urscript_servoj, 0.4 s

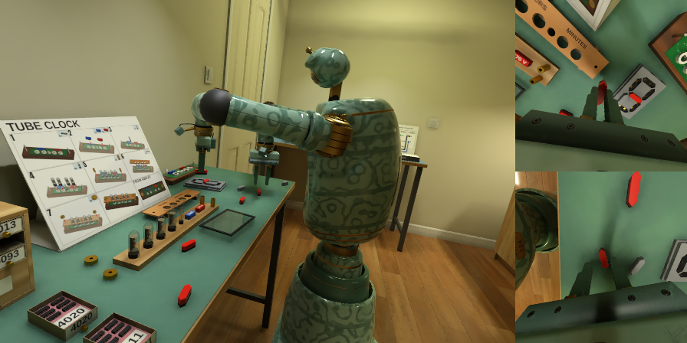R joints 109 10 -99 121 119 -95 27, 337 10 56, -1 1 -100, 92 39 0, 34. L joints 114 31 -101 96 130 -101 125, 535 137 101, 0 0 -100, 51 -86 0, 13. Torso joints 230. Base. Camera 72 1064 365, 25 -94 -24, -95 -28 11
servoj([1.8979, 0.1750, -1.7344, 2.1170, 2.0816, -1.6556, 0.4646]) # right
rq_move(177) # right
servoj([1.9847, 0.5480, -1.7603, 1.6669, 2.2675, -1.7617, 2.1742]) # left
rq_move(225) # left
set_torso([0.230])
set_base([0.000, 0.000, 0.0000])

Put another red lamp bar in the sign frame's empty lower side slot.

servoj([1.8569, 0.2838, -1.6910, 1.3298, 2.2015, -1.7773, 1.8344]) # left
rq_move(234) # left
